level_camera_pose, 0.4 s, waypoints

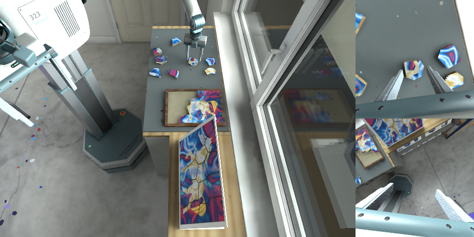R -334 443 302, 0 100 0, -58 0 -81, 128. L 103 958 996, 0 100 0, 98 0 -22, 70. Base. Camera 1004, 0 87 50, 100 0 0
R417611325500600500442500419128 L526739499500600500598500478070 B500500500

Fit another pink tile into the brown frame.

R416611325 L525744500500600500598500478070
